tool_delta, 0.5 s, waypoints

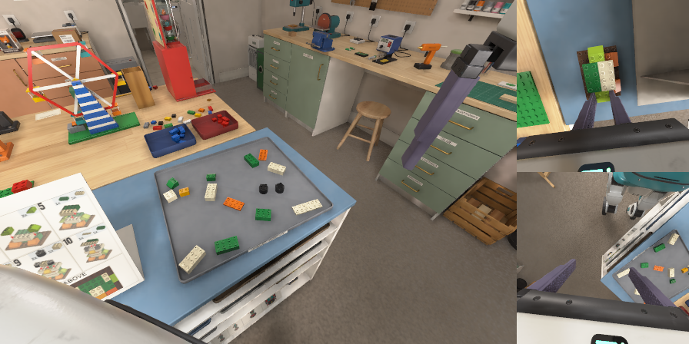R 268 180 183, 0 100 0, -94 0 34, 128. L -748 523 222, 0 100 0, 53 0 -85, 30. Base. Head 20 45. Camera 1368, 0 71 71, 100 0 0

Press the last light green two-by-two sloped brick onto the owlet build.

R500501500500500500500 L500500500500500500512 B500500500 E499500
